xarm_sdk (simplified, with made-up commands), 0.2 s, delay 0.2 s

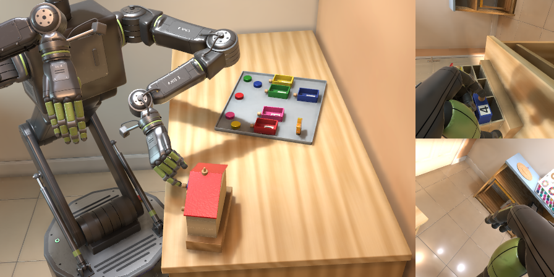R 473 -162 360, -1 0 -100, 94 -34 -1, 96, tips 15 -12 123, 21 106 124, 4 106 125, -13 107 122, -28 104 102. L 487 75 84, 50 47 -72, -69 73 0, 36, tips 15 -11 124, 15 -82 125, 6 -44 74, -10 -41 66, -21 -39 59. Base. Camera 1395 -447 1000, -66 45 -61, 59 81 -4
right.set_servo_cartesian([472.6, -161.7, 359.7, -179.7, 0.1, 70.2])
right.set_gripper_position(850)
right.move_thumb(15.0, -12.0, 123.1)
right.move_index(21.1, 105.6, 124.2)
right.move_middle(4.0, 106.3, 125.3)
right.move_ring(-12.5, 106.7, 121.6)
right.move_little(-28.1, 104.4, 102.2)
left.set_servo_cartesian([487.2, 74.5, 83.7, -179.8, 43.6, -136.3])
left.set_gripper_position(323)
left.move_thumb(14.8, -11.3, 124.1)
left.move_index(14.9, -82.0, 125.2)
left.move_middle(6.5, -43.6, 73.8)
left.move_ring(-10.0, -40.5, 65.8)
left.move_little(-21.2, -39.4, 59.3)
base.move(0.0, 0.0, 0.0)

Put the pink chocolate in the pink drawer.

right.set_servo_cartesian([472.7, -161.6, 359.8, -179.7, 0.1, 70.2])
left.set_servo_cartesian([504.0, 90.8, 83.5, -179.8, 43.6, -136.4])
left.set_gripper_position(324)
left.move_thumb(14.8, -11.5, 124.1)
left.move_index(14.9, -82.2, 125.2)
left.move_middle(6.5, -43.3, 73.3)
left.move_little(-20.9, -39.5, 59.4)
